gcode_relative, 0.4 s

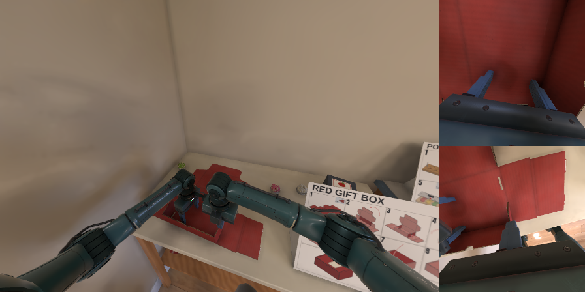R 421 55 871, 4 -1 -100, -25 -97 0, 0. L 497 203 795, 1 1 -100, -93 38 0, 77. Base. Camera 115 12 1397, 84 13 -52, 15 -99 0

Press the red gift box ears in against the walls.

T1 G91 G1 X71.4 Y-18.3 Z21.1 A-1.1 B-4.2 C0.0 S0.0
T2 G91 G1 X0.0 Y0.0 Z0.0 A0.0 B0.0 C0.0 S78.2
